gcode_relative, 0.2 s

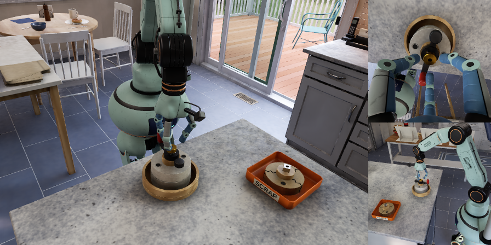R 442 -200 157, 0 0 -100, -33 -94 0, 43, tips 0 -29 146, 26 15 146, -25 15 147. Base. Camera 960 -570 617, -66 52 -53, 60 80 5

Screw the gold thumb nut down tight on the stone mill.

G91 G1 X-9.5 Y4.0 Z33.1 A-1.8 B-3.7 C0.1 S57.4
M100 (thumb) 0.0 -13.2 0.0
M100 (index) 10.6 6.1 0.0
M100 (middle) -10.5 6.1 -0.1
